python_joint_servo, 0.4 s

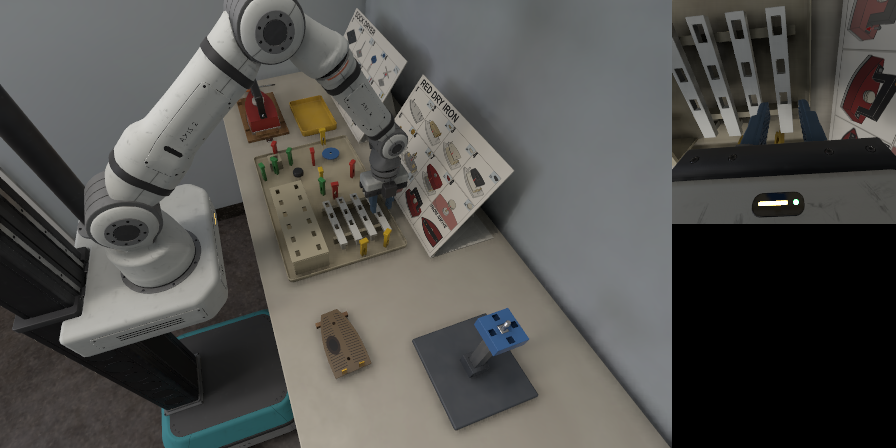R joints -7 46 103 0 32 -84, 593 63 75, -1 0 -100, 100 1 -1, 34. Torso joints 569. Base. Camera 306 -519 811, 16 60 -78, 95 -31 -4
arm.servo_j([-0.118, 0.795, 1.791, -0.004, 0.567, -1.462])
arm.gripper.move(0.034)
torso.move(0.569)
base.move(0.000, 0.000, 0.000)

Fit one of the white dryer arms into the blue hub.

arm.servo_j([-0.115, 0.854, 1.781, -0.003, 0.519, -1.465])
